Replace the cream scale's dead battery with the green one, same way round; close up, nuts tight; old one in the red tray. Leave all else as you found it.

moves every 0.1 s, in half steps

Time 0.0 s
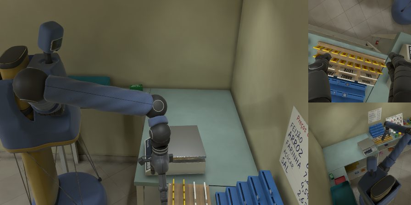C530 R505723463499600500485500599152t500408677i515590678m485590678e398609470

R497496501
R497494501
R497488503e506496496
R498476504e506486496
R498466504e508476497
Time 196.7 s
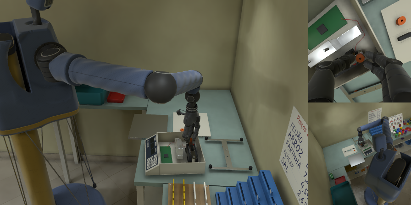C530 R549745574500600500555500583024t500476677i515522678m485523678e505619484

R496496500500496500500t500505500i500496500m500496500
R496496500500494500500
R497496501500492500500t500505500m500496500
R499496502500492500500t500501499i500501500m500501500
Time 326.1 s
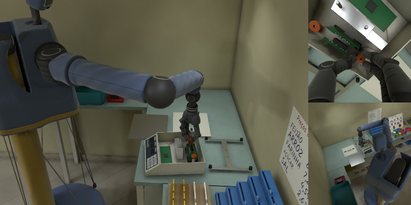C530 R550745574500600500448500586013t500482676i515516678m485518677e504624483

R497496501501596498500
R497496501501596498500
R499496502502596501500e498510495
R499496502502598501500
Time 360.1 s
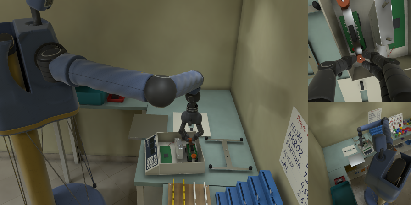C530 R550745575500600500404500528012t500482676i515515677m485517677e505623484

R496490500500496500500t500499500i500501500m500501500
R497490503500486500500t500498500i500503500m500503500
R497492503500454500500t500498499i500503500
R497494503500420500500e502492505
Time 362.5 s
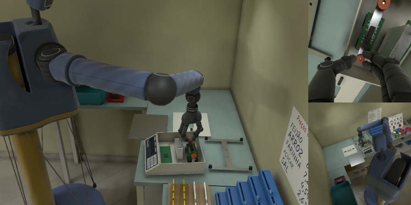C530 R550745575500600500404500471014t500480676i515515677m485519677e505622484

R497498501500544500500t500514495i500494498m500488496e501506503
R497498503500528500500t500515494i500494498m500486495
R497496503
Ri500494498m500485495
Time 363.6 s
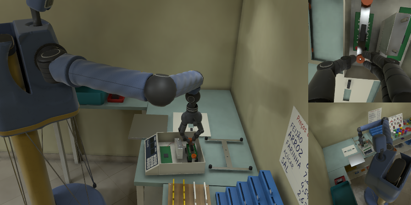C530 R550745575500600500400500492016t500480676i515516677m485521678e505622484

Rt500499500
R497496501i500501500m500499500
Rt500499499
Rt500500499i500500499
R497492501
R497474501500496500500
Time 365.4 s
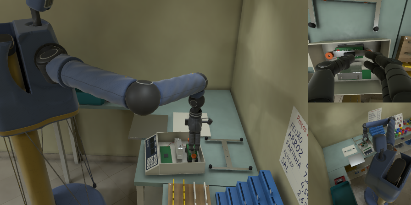C530 R550737547500600500499500400024t500476676i515523678m485523678e489619464

R498496464498444499500
R497498472498454499500
R496504483500462500500
R497506492500476500500
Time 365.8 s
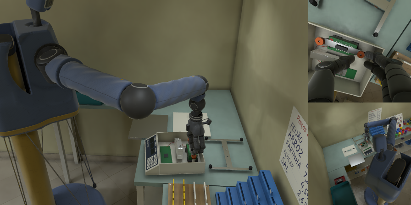C530 R551737541500600500534500406024t500476676i515523678m485523678e486620460

hold
hold
hold
R497508501500500500500
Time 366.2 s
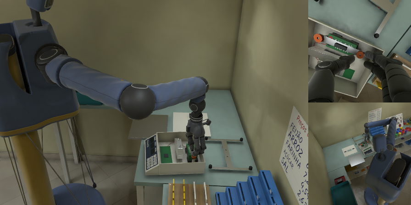C530 R551738541500600500538500407024t500476676i515523678m485523678e485621460

R497520501
R497526501
R497524501
R497518501
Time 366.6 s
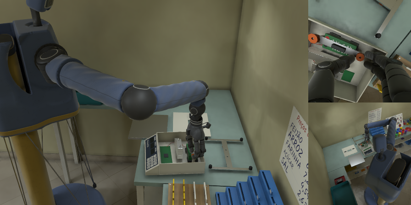C530 R551744541500600500538500407024t500476676i515523678m485523678e487622461

R497510501
R497502501
hold
hold
Rt500505500i500495500m500495500
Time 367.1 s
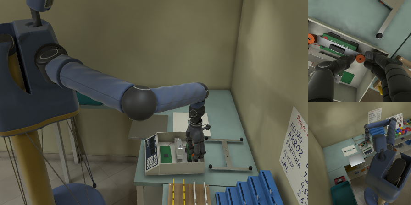C530 R551745541500600500538500407024t500476676i515523678m485523678e487622461

R497498501500504500500
R497498501500508500500e503496503
R498496499500510500500t500502499i500499499m500499499
R498496499498510499500t500508497i500495498m500495498
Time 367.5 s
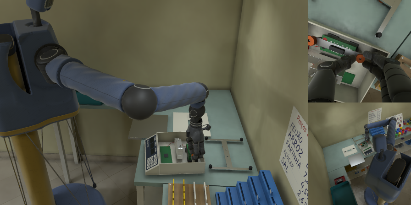C530 R551745541500600500533500406016t500479677i515518678m485518678e487622461

R497498501498516499500t500514494i500491496m500491496
R499498502500532500500t500516493i500490496m500489496
R500496500500552500500t500516494i500490497
R500496500500574500500i500490497m500490497
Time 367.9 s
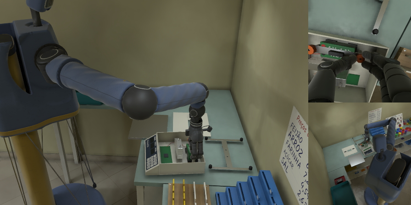C530 R551746541500600500511500401012t500481675i515516676m485516676e487622462

R500496500501592498500e500502500
R501496498501600498500
R499496497500602500500
R499498497500590500500
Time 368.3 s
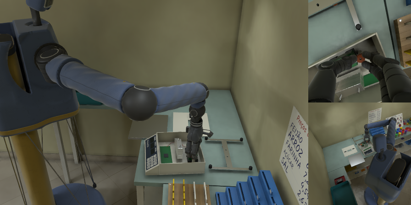C530 R551745541500600500445500416011t500482676i515515677m485516677e487623461

R498498499500554500500
Rt500513494i500492497
hold
Rt500513495
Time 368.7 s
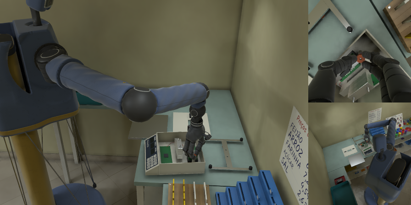C530 R551745541500600500427500431011t500482676i515515677m485517677e487624461

R496498498500512500500i500491497m500489496
R496498498500550500500t500514494e500498500
R497498497500574500500
R496498498500554500500i500492497
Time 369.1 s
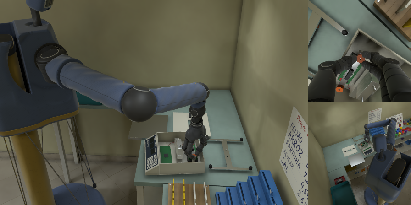C530 R551745540500600500411500455011t500482676i515515677m485517677e487624461

hold
hold
R496498500t500512495i500493497m500490496
R496496500t500506498i500497499m500495498
R496494500500498500500t500499500i500501500m500501500
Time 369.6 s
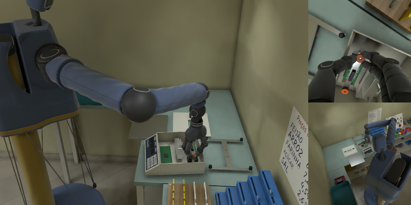C530 R551745540500600500407500463012t500481676i515515677m485517677e486624461

R496490500500494500500t500499500i500502500m500502500
R497490501498486499500t500498500i500503500m500503500
R497492501498456499500t500498500i500503500m500503500
R497496503500422500500
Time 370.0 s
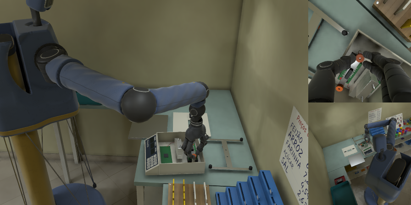C530 R551744540500600500418500442018t500478676i515518677m485520677e486624461

R497498503499406502500i500504500m500502500e505494504
R497500503500404500500t500499500i500504501m500502500
R498502504500428500500t500499500
R496502500498466499500i500502501
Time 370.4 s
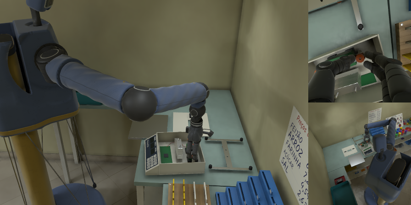C530 R551745540500600500464500407022t500477676i515522678m485522678e487623461

R497500501t500499500
hold
Ri500501500
hold
Ri500499500
Rt500504500i500495500m500496500
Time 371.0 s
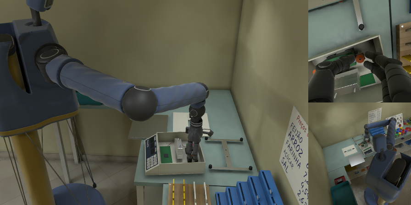C530 R551746540500600499465500406023t500476676i515522678m485522678e487623461

R497496501500502500500
R497496501500506500500t500504500i500496500
R497496501500508500500t500501500i500499500m500501500
R498498499500510500500t500505498i500497499m500498499
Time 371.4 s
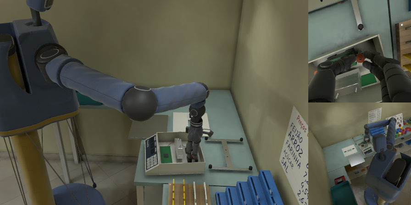C530 R551745541500600500461500408017t500479677i515518678m485519678e487623461

R498498499500512500500t500512495i500492496m500493497
R496496498500516500500t500516493i500488495m500489496
R496496498500518500500
R496496498500526500500t500516494m500489497
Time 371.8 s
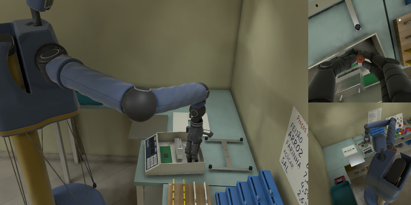C530 R551746541500600500450500413013t500481676i515515676m485518677e487624461

R496496498500538500500i500491497e500500500
R496496498500546500500i500492497
R496498500500548500500m500488496
R495498502500538500500
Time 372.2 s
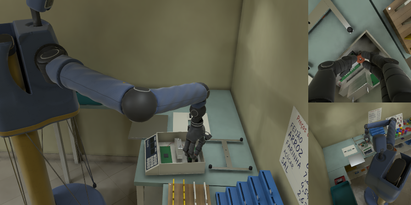C530 R552745540500600500426500433011t500482675i515513676m485518678e487624461

hold
Rt500514494i500493498m500486494
hold
Rt500513495i500494499m500488496
Rt500506498i500497500m500495499
Rt500499500i500500499m500501501
Rt500498500i500502499m500502500
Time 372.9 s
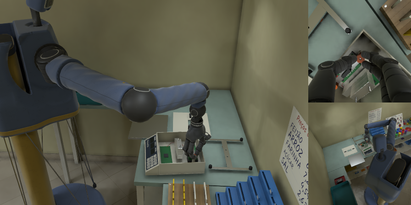C530 R551745540500600500423500436012t500481676i515513676m485518678e487624461

Rt500498500i500503500m500503500
Rt500498500i500504500m500504500
hold
hold
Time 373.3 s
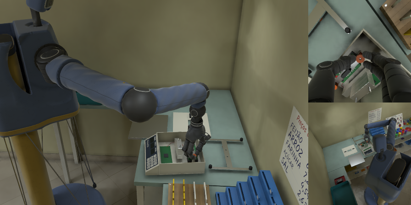C530 R551745540500600500423500436018t500479676i515517676m485521677e487624461

hold
R497488501t500500499
R497472501
R497456501i500501501
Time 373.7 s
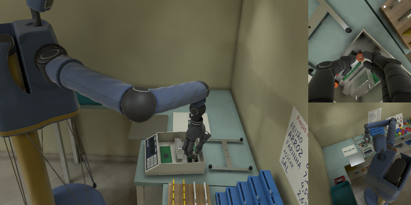C530 R551742540500600500423500436018t500479675i515517676m485522677e486624461

R497446501t500499501i500503501e492484492
R497442501t500498501i500504501m500501500
R497446501t500498501i500504501
R497464503t500498501
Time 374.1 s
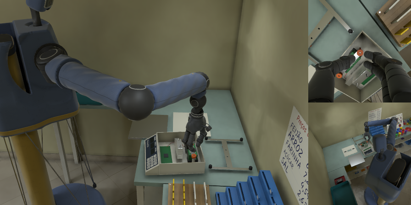C530 R551731540500600500423500436022t500477676i515521677m485522678e485621459

R497482501i500502501
hold
R497496501
hold
Rt500495502i500505502m500505502
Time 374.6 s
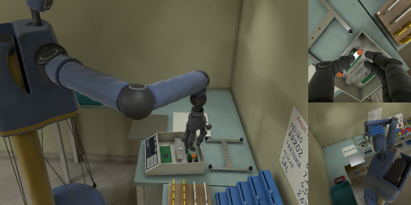C530 R551731540500600500423500436024t500476677i515522678m485522678e484620459

Rt500478506i500522506m500522506
Rt500457506i500540505m500546506
Rt500448500i500556499m500552500
Rt500456495i500545495m500546494
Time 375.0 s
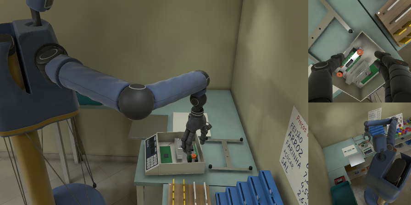C530 R551731540500600500423500436104t500436683i515561684m485564684e484620459

Rt500473494i500529494
hold
Rt500495498
Rt500499499i500501500m500500499
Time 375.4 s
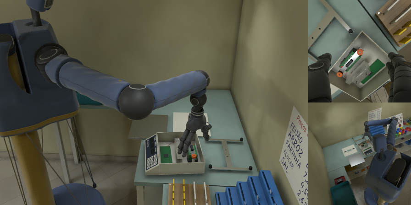C530 R551731540500600500423500436152t500409678i515590678m485590678e484620459

R499490522500508500500t500508499i500491500m500491500
R502480551500520500500t500511499i500488500m500488500
R506480586500528500500t500510499i500490499m500488500
R507490610500530500500t500509499i500490499m500489499e564468574
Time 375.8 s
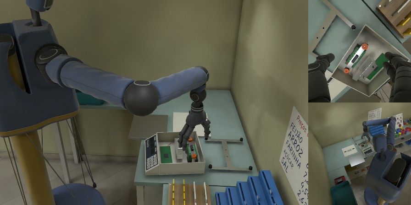C530 R552728550500600500416500446136t500420677i515578679m485578678e490618465

R507496623500532500500t500507500i500489500m500489500e569458587
R509494624500532500500t500506500i500488500m500489500e568470593
R509496624500532500500t500506500i500488500m500488500e564482593
R507496623501532498500t500507500i500489500m500488500
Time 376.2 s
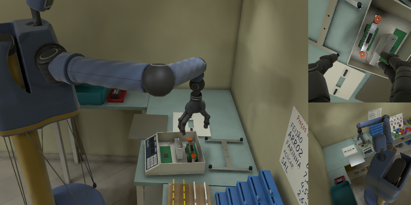C530 R554728576499600499405499468113t500428677i515565678m485564678e505611486

R507500623501532498500t500508500i500488500m500488500
R507504623503532499500t500509500i500488500m500488500
R506524616502530501500t500509500i500488499m500488497e548514595
R507542604501526498500t500509500i500488493m500488492e542522593
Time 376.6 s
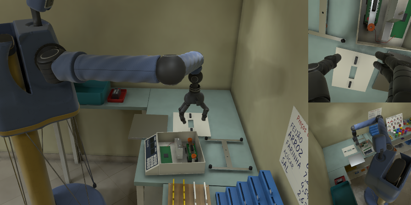C530 R556731602500600499400499491088t500438677i515550678m485549677e516611507

R505560583501520498500t500509500i500488487m500487485e534530578
R503570558503514499500t500509500i500487484m500488485
R502570536503510499500t500510497i500489489m500489490
R499564522501508498500t500512490i500490494m500490496
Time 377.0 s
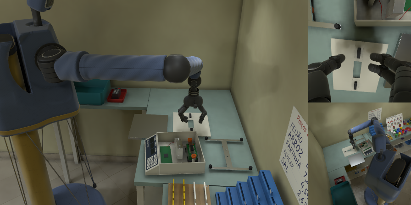C530 R557745616500600499400500503060t500450676i515533662m485532661e521618522

R497554512t500512486i500491498m500494499
R498542505501504498500t500512486i500494500m500495500
R497526503t500510491i500496500m500496500
R497510501t500508496i500498500
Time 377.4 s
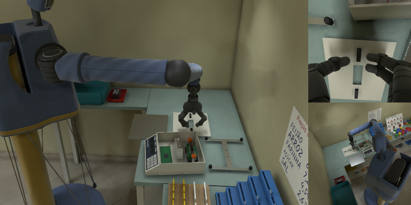C530 R557755617500600499400500506036t500466660i515525660m485525660e523624525

Rt500506499
Rt500505500
Rt500504500
Rt500505499i500498499m500498499
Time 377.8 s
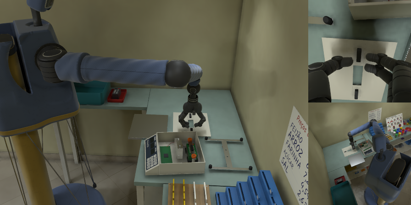C530 R557755617500600500400500506028t500473659i515524660m485523660e523625524

R497500501t500500499i500499500m500499500
R497514501t500503499i500497499m500497499
R497526501t500500501i500501500m500501500
R497530501e504514511
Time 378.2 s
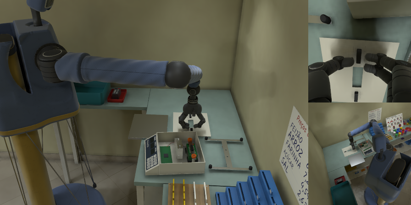C530 R557758617500600500400500506024t500476658i515522659m485521659e523626525

R497528501i500501501m500502501
R497520501
R496514500
R497504501
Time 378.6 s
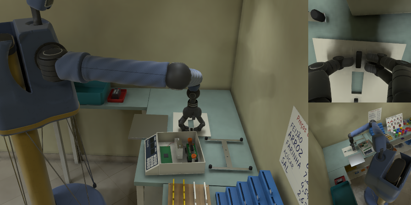C530 R557764617500600500400500506026t500475659i515523660m485523660e523628527

hold
hold
Rt500506500i500495500m500495500
hold
Ri500495500m500495500
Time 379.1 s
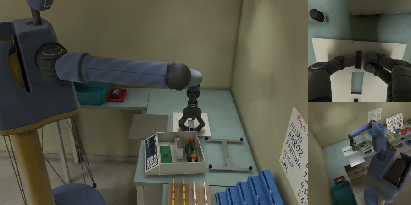C530 R557764618500600500400500506018t500479659i515520660m485520660e523628527

Rt500498500i500502500m500495500
Ri500503500m500495500
Rm500495500
Rm500495500
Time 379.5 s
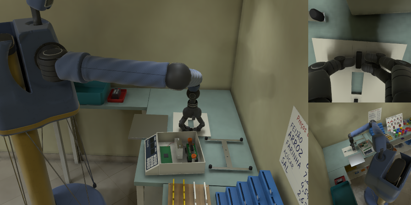C530 R557764618500600500400500506017t500478659i515521660m485514660e523628527

Rm500495500
Rt500507497i500496498m500496498
Rt500517491i500487494m500489493
Rt500526484i500480489m500482488
